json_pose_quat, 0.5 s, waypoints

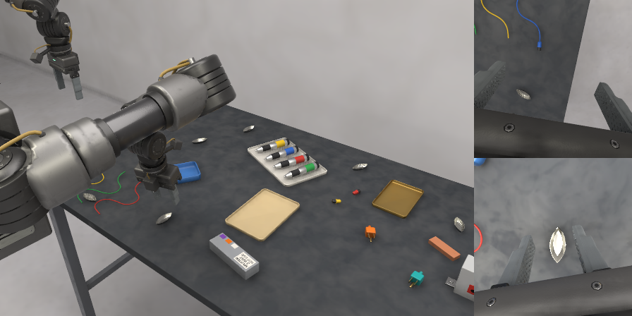R 470 -52 66, 22 9 -97, 36 -93 0, 48. L 469 426 242, 0 0 -100, 0 100 0, 110. Base. Camera -50 -879 796, 58 61 -54, 71 -70 -2
{"right": {"position": [0.470, -0.052, 0.066], "rotation": [0.023, -0.976, -0.183, -0.118], "gripper": 0.048}, "left": {"position": [0.469, 0.426, 0.242], "rotation": [0.000, 0.000, 1.000, 0.000], "gripper": 0.110}, "base": [0.000, 0.000, 0.000]}

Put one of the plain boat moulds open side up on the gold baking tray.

{"right": {"position": [0.464, -0.054, 0.046], "rotation": [0.006, -0.990, -0.063, -0.129]}, "left": {"position": [0.469, 0.426, 0.241], "rotation": [0.001, 0.000, 1.000, 0.000]}}
